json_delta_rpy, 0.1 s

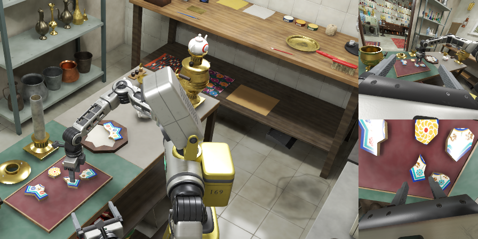R 461 -232 74, 0 0 -100, -21 -98 0, 53. L 347 197 336, 39 -92 -7, -92 -39 2, 110. Base. Camera 247 1175 1461, -11 -79 -60, -99 7 9

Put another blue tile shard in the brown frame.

{"right": {"position": {"x": 0.0, "y": 0.4, "z": -13.2}}}
